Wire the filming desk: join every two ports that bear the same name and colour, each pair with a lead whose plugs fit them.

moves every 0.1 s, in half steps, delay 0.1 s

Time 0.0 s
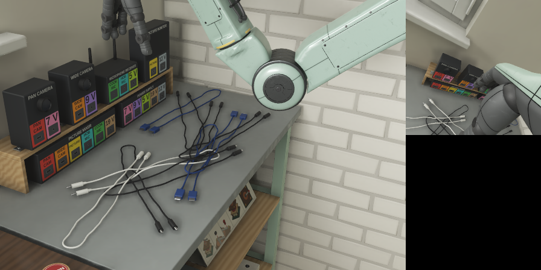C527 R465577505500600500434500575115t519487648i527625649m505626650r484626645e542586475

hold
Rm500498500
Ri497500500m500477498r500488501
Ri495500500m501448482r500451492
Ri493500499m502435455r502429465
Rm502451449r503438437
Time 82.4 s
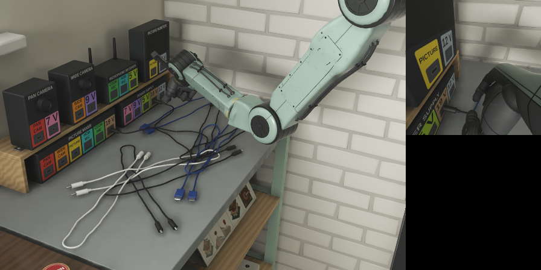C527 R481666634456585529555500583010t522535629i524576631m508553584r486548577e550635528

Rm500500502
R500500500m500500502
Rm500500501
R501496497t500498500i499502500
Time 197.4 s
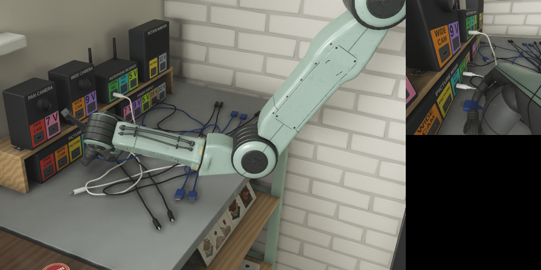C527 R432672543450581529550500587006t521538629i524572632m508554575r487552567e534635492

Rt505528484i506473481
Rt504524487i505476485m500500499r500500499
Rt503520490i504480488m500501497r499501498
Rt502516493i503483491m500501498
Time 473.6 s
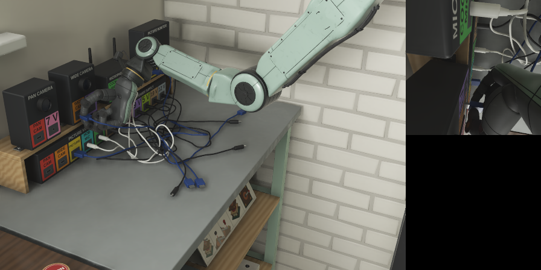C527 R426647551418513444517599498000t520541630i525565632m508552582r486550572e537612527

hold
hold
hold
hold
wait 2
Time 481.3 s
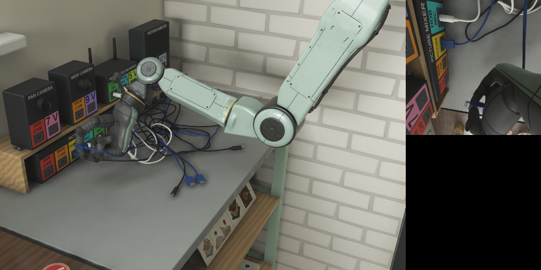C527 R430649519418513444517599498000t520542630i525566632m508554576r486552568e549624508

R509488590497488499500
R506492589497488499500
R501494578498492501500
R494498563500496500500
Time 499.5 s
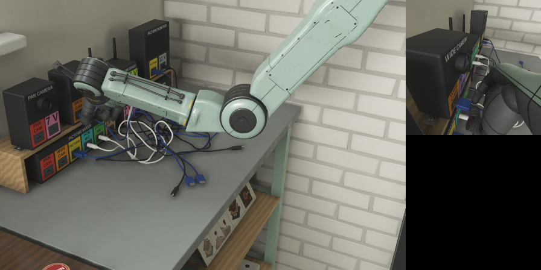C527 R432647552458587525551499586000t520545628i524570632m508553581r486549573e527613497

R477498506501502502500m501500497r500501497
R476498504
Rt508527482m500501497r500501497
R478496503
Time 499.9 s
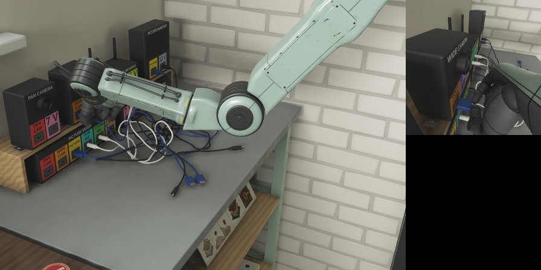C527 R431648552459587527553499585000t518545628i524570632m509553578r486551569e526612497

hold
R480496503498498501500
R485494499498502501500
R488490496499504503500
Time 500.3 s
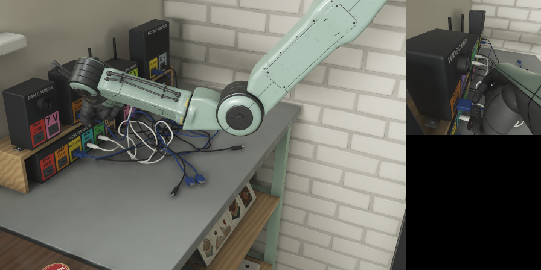C527 R431647553459587526553500585000t518546628i524570632m508554576r486551567e525612498

hold
R487496498498498501500
R483496499t509527481i507470478r500501500
R479496501
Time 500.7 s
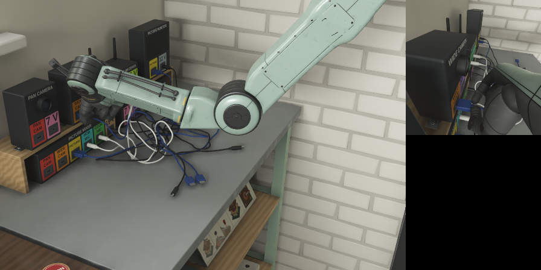C527 R431647552459587527556501583000t518546628i524570632m508554576r486551567e524611497

R476496504
R472496505
hold
hold
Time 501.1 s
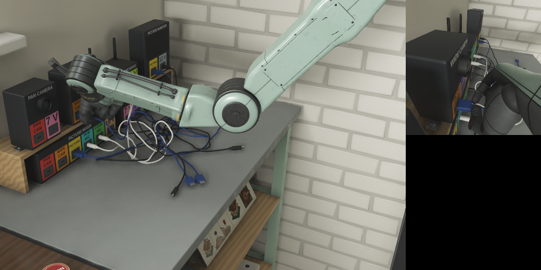C527 R431647553460588527556500583000t517547628i524570632m508554576r486552567e523610498

R483496499501498502500
R491498497
R496500495499498503500
R499500496
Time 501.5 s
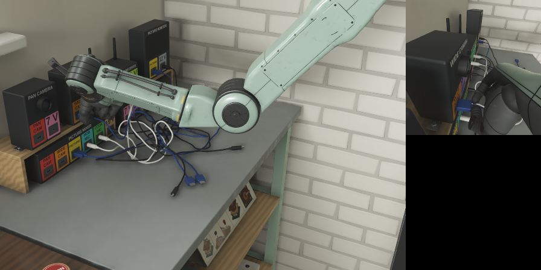C527 R431647553459587527556500583000t517547628i524570632m508554576r486552567e524611498

hold
R499500496500500500500
hold
R496498495
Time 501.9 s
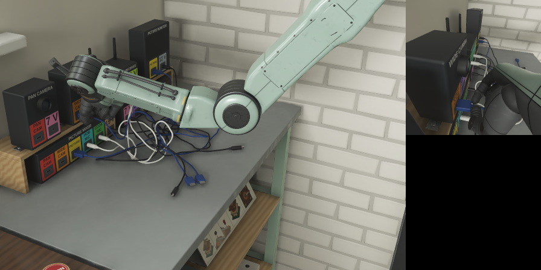C527 R431647553459587527557501582000t518547629i524569632m508554576r486552567e524611498

hold
Rt509526482
R495498497t507518488i505478485m500499503r500499503
R493498498t505501497i501495494m500498509r500497508
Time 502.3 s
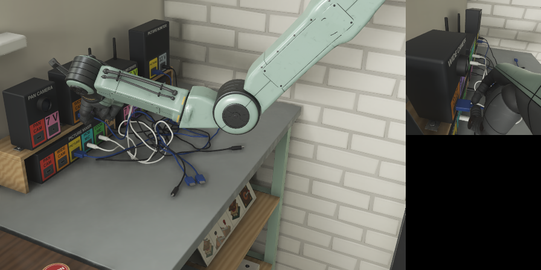C527 R431647553460587527557501582000t518547628i524569632m508554576r486552567e524611498

R491498499t504488500i499508498m500499509r500498507
Rt504486501i499511498m499500507r501497509
R497496499t504485503i498511500r500499506
R505498496t505488503i499505501m500500505
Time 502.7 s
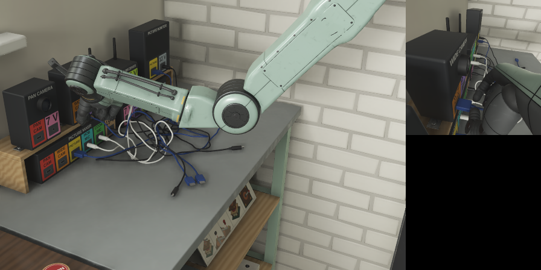C527 R431647552459587527557501583007t519538627i523577630m508553585r487548577e524611498

R518498490t505491502
R530494484t501499500i500499500
R542478480t499504499i500499500m500500501
R547464478t498505499
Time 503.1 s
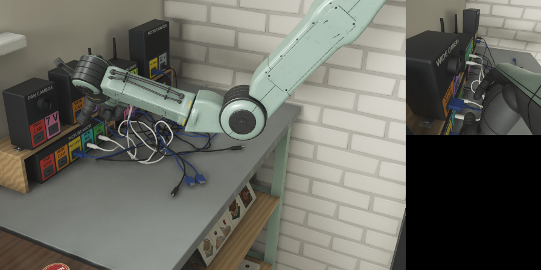C527 R435645550459587527556501583018t524529629i523580631m508553589r486548580e528614496

R540458480
R527462487
R513478494
hold
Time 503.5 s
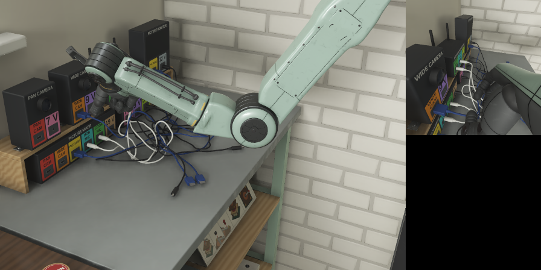C527 R443637546458587527556501583013t522533629i523579631m508552589r486548580e533618495

hold
hold
R519486500499498498500t500499500i500498500
R542474501496494495500t500501500i500499500
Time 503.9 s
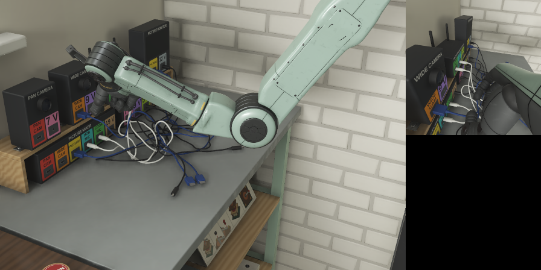C527 R444637546459587527556501583013t522533629i523579631m508552589r486548580e533618495

R572478508492484488500t500503499i501495498m500500499r500500499
R594490517489476480500t500500501i500499500m499500500r501500500
R608504525489470472500t500500499i500499500
R611514530487468468500t501506498i501495498m500500498r500500498
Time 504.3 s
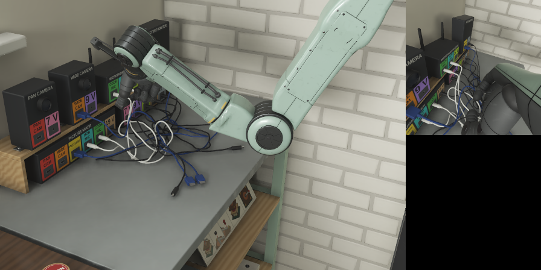C527 R461633548466593516544501590011t522535629i524576630m508552589r487548579e543623496

R613522534489468468500t500501500i500501500m500500501r500500501
R613530534492468469500
R611534535494468468500
R609538535497468467500
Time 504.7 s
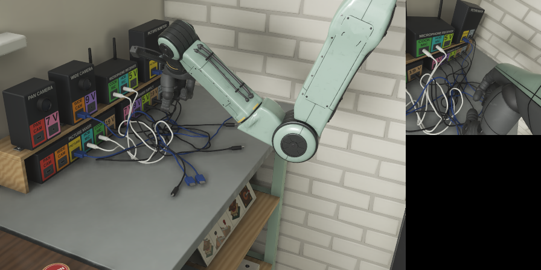C527 R487639555486599502520501598009t522536628i524577630m508552590r487548580e559628498

R607542536499468466500
R604548535499468466500
R602554534502468468500
R599558532505470471500
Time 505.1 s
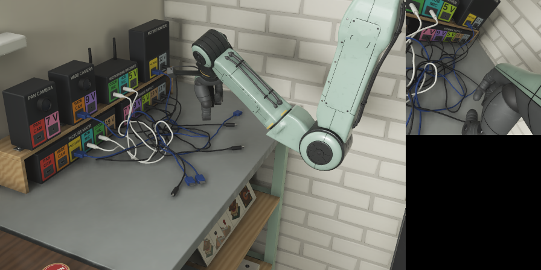C527 R512649563511599500495501600010t522536629i524577630m508552590r487548580e575632495

R585558527504476475500
R565556523504482482500
R539548515
R519538506503498497500
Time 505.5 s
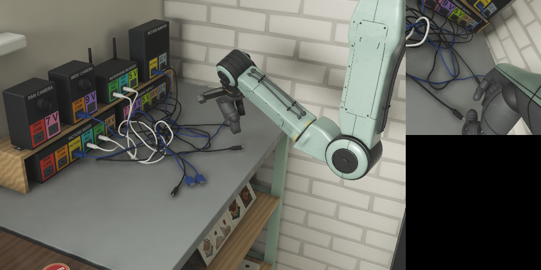C527 R529661568526596505479501598010t522536629i524577630m508552590r487548580e588632487

R508522504
R503506501
hold
hold
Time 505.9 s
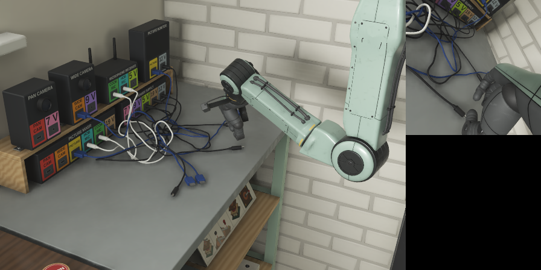C527 R531665569527596506478500598010t522536629i524577630m508552590r487548580e591632485

R503512501
R504524501
R507536502
R507542502
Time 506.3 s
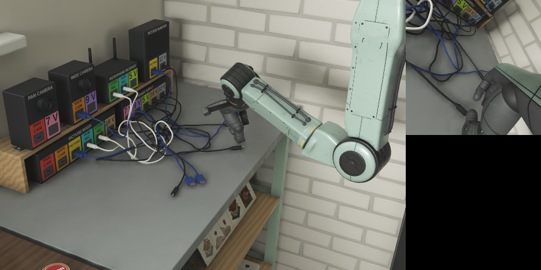C527 R532668569527596506478500598010t522536629i524577630m508552590r487548580e592632484

R503542501
R501536502
R500528500
R500518500
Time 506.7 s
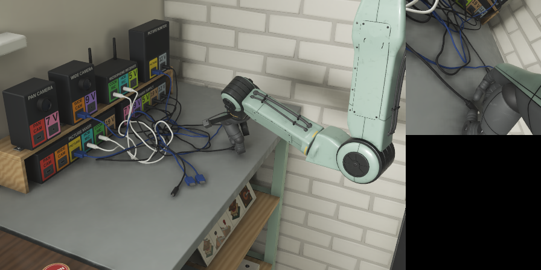C527 R533677570527596506478500598010t522536629i524577630m508552590r487548580e593632483

hold
hold
Rt500501500i500500501
Rt500504500i500497501
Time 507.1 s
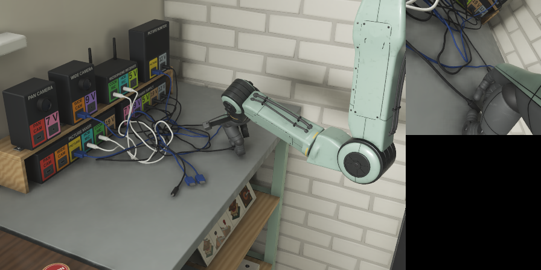C527 R532678570527596507479499598010t522536628i524577629m508552590r487548580e594632483

hold
R501506497i500497501
Rt500502500i500496501
hold
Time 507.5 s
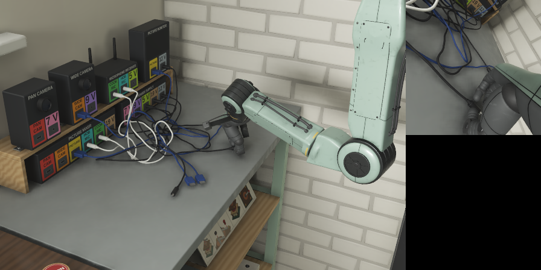C527 R532678570527596507479499598005t522539628i524574629m508552590r487548580e594632483

Ri500497501
Rt500502500i500497501
Rt500503500i500497501
Ri500497501
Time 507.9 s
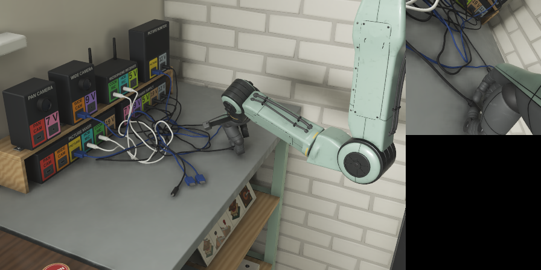C527 R532678570527596507478499598002t522541628i524571629m508552590r487548580e594632483

Rt500503500i500497501
Rt500500499i500500501m500500499r500500499
Rt500502498i500498499m500500496r500500496
hold
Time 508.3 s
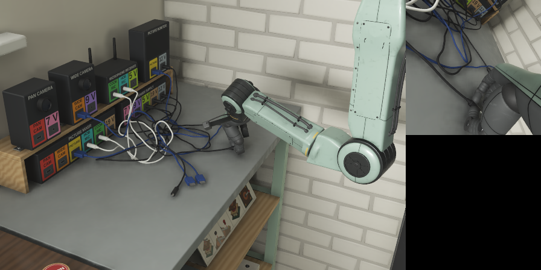C527 R532678570527596507478499598000t522542628i524570630m508552589r487548580e594632483

Rt501504499i501497499m500500496r500500496
R501500497m500500496r500500497
R501492497i500497500r500500497
R499482498m500500496r500500497
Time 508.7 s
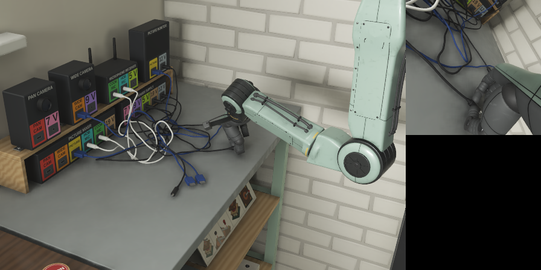C527 R533678570527596506479499598000t522543628i525570629m508552584r487548575e594632483

R500476500t500501500i500498500m500500496r500500497
R501482502500488500500r500501497
R499490504500474500500r499502499
R502492506500462500500m500500501
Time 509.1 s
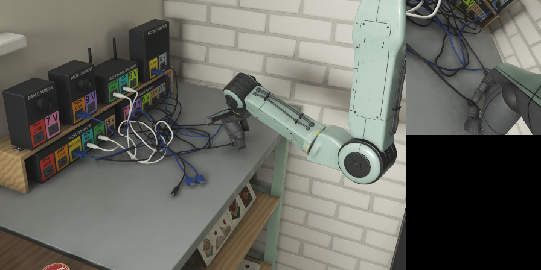C527 R533674570527596508472500596000t522543628i524569630m508553580r487549571e594632482

R503494508500454500500t500502499i500497499
R504494511500452500500t500503499
R502496512500452500500m500501499
R503498514500452500500i501496498m500501498r500500499
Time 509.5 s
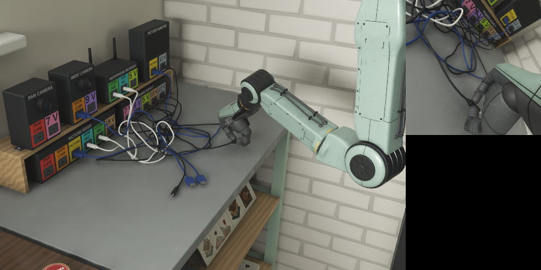C527 R533672572523596516441500581000t522543628i524569631m508552581r486550571e597631477

R503498514500452500500t501504499m500501497r500501498
R503498514501452502500m500501497r500501497
R503498514500452500500i501496498
R503498516500450500500r500500498
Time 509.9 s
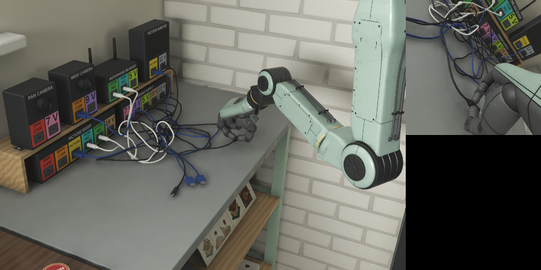C527 R533672575515596524416500554000t522543629i525569631m508554577r486551569e594631476

R503498516500450500500
R503500516500450500500
R503500516500450500500
R506502517498452501500
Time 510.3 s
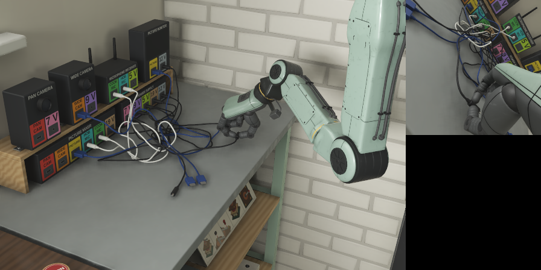C527 R533672579505596528402500519000t523543629i525569631m508554577r486551568e589632481

R504502518497452499500
R504502518499450498500
R503502516499450498500
R503504516499450498500
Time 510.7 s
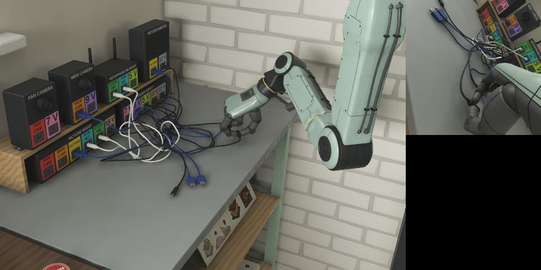C527 R533672583495596528402500481000t523543629i525569631m508554577r486551568e585632494

R504504518498450501500
R504506518498452501500
R504506518499452498500
R503506516499456498500
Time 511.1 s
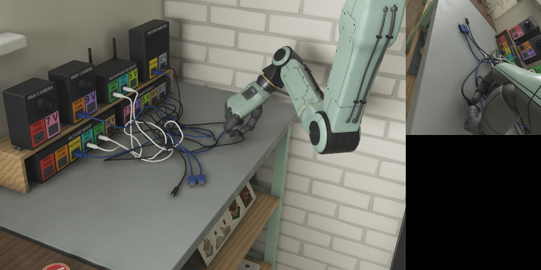C527 R534673586485596524416500446000t523543629i525569631m508554577r486551568e582631508

R503508514499464498500t500504498
R502514512500478500500t500503499r500500501
R503520509t500502499i500497498m500499502r500499502
R503514508m500499503r500499503
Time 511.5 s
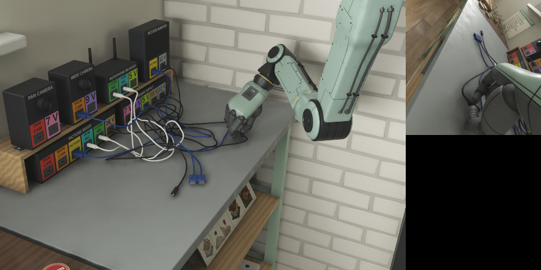C527 R534676589480596520430500428000t523543629i525569631m508554577r486551568e580628519

R501504502499500498500m500499504r500499503
Rr500499503
hold
Rt499502499i500498499m500500501
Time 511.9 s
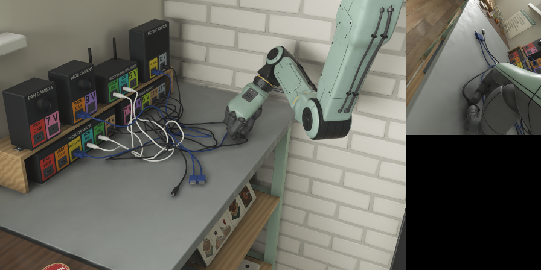C527 R534677590480596519430500428000t523543629i524569630m508553581r486550572e580627520

Rt500501500i500499500r500500499
Rt500499500i500501500m500500499
Rm500500499
Rt500499500
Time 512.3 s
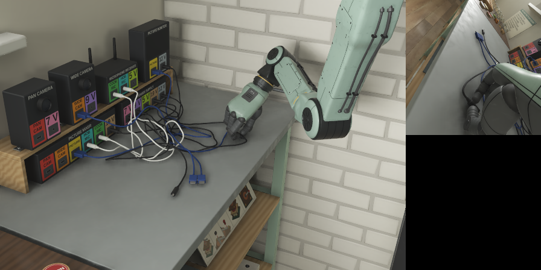C527 R534677590480596519430500428000t523542629i524570631m508553581r486550571e580628520

Rt500499500i500501500
Rt500497500i500503500
Rt500493500i499507499m500500502r500500502
Rt499494499m500500506r500499505
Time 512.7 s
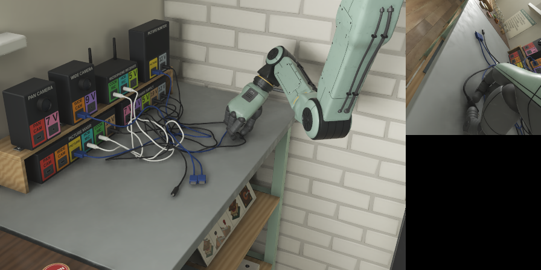C527 R534677590480596519430500428004t523540629i524572631m508553580r486549571e580628520

Ri499504500m500500507r500499506
Rt500499500m500500506r500499506
R500492500
R500484500t500501500m500500502
